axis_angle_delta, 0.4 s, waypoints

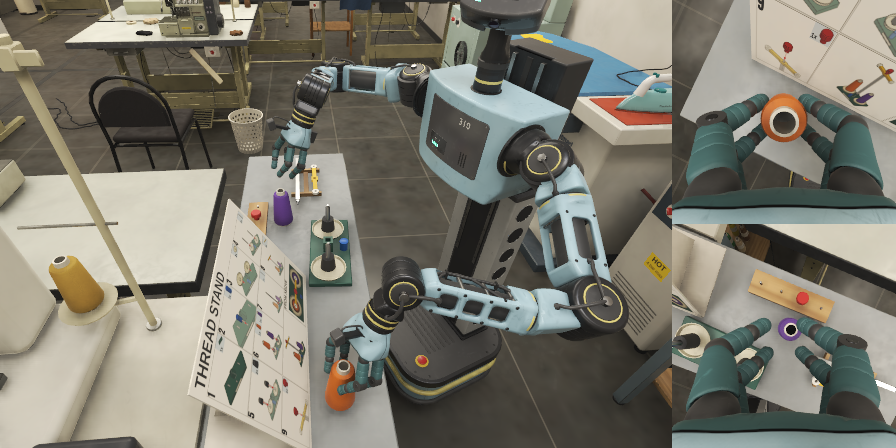R 483 -220 191, 44 2 -90, 4 -100 0, 25, tips 18 -21 131, 19 21 131, -19 21 131, -19 -20 131. L 565 329 92, 48 5 -88, 11 -99 0, 29, tips 19 22 130, 19 -23 130, -19 -24 130, -19 24 130. Base. Camera 725 631 754, -32 -68 -66, -91 42 1

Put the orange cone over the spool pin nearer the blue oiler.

right position: 0.0 -0.1 0.0; gripper: 2.5; index: 0.0 0.0 0.0; middle: 0.0 0.0 0.0; ring: 0.0 0.0 0.0
left position: -2.6 -11.9 7.7; rotation: 0.01 -0.01 -1.00 7.0; gripper: 1.4; thumb: -0.1 -0.9 -0.2; index: 0.0 1.6 -0.5; middle: 0.0 1.6 -0.5; ring: 0.0 -1.7 -0.6
base: 0.0 0.0 0.0
